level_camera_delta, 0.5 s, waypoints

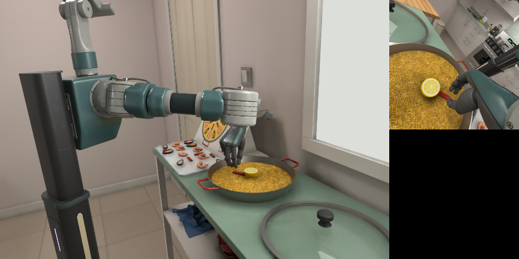R 124 406 949, 0 100 0, -64 0 -77, 16, tips 15 31 125, 23 62 125, 6 62 125, -10 43 56, -22 42 51. Base. Camera 475, -2 27 96, 100 7 0

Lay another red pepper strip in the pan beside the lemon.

R397487631500531501503t500499500i500502500m500501500r500499508l501497507 B500500500
